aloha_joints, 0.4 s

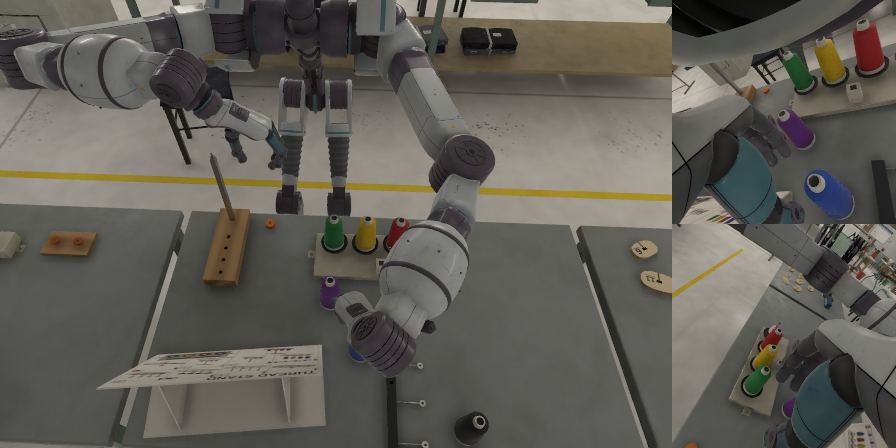R joints 131 60 -84 132 114 -62 -12, 484 -79 1125, -1 0 -100, 9 100 0, 54, tips 21 21 154, 34 95 155, 9 95 154. L joints 111 25 -79 54 112 -109 -116, 818 164 933, 1 -1 -100, 87 50 0, 56, tips 21 -20 153, 34 -96 154, 9 -96 154. Torso joints 413. Base. Camera 1183 134 1850, -58 -2 -81, -5 100 0
[1.932, 0.436, -1.386, 0.943, 1.962, -1.904, -2.030, 0.47, 0.021, -0.020, 0.153, 0.034, -0.096, 0.154, 0.009, -0.096, 0.154, 2.290, 1.039, -1.461, 2.305, 1.986, -1.080, -0.208, 0.45, 0.021, 0.021, 0.154, 0.034, 0.095, 0.155, 0.009, 0.095, 0.154, 0.413, 0.000, 0.000, 0.000]

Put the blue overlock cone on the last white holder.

[1.868, 0.477, -1.380, 0.984, 1.924, -1.865, -2.057, 0.47, 0.021, -0.020, 0.153, 0.034, -0.096, 0.154, 0.009, -0.096, 0.154, 2.289, 1.044, -1.460, 2.305, 1.989, -1.081, -0.213, 0.45, 0.021, 0.021, 0.154, 0.034, 0.095, 0.155, 0.009, 0.095, 0.154, 0.413, 0.000, 0.000, 0.000]
